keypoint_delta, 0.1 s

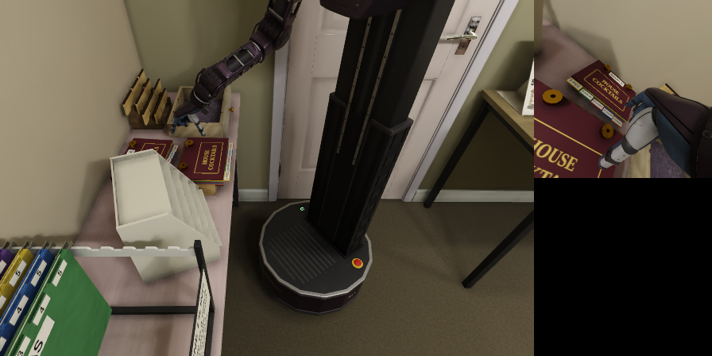R -237 609 815, 0 100 -1, -100 0 9, 60, tips 12 -10 103, 12 89 104, 5 37 62, -8 34 55, -18 32 50. Base. Camera 1466, 2 70 71, 100 -3 0

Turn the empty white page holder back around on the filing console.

R500478500501500499501501499t500500500i500500500m500500500r500500500l500500500 B500500500
